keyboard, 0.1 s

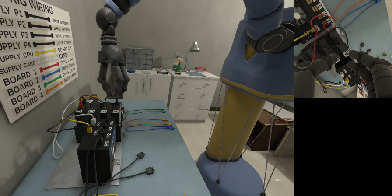R -124 205 502, 10 98 -19, 86 -18 -48, 25, tips 0 -24 176, 15 23 178, -15 23 178. Base. Camera 1231, 3 41 91, 100 -7 0

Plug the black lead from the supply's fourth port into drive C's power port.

> f8 w1 x6
